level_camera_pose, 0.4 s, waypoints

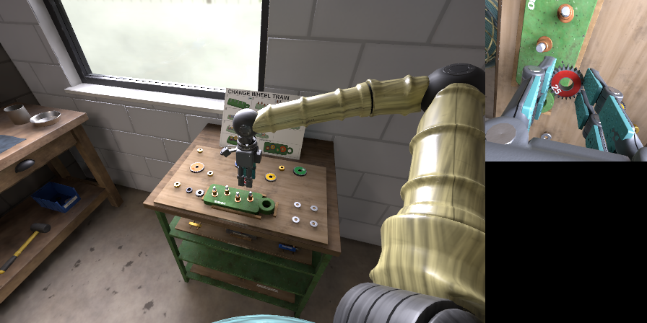R 16 558 572, 1 100 0, 27 0 96, 36. Base. Head -29 40. Camera 676, 0 64 77, 100 0 0
R504639393501600500527500596036 B500500500 E500500

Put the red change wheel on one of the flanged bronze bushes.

R474642391500600500527500596000
